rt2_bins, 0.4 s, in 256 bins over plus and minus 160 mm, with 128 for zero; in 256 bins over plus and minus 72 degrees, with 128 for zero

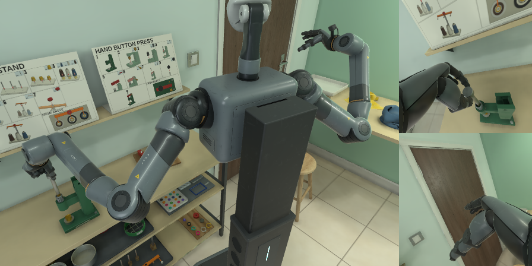R 315 -502 637, 78 46 -42, 59 -75 29, 96, tips 17 -13 122, 29 106 123, 6 107 125, -18 107 121. L 343 657 285, 12 -17 -98, -78 -63 1, 11, tips 16 -27 123, 25 -65 124, 6 -45 63, -14 -43 56. Base. Camera -571 483 946, 75 -38 -54, -46 -89 -1

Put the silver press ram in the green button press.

0 128 128 128 128 128 128 0 128 128 128 128 128 128 128 128 128 128 128 128 128 128 100 128 128 128 255 128 128 128 128 128 128 128 128 128 128 128 128 128 128 128
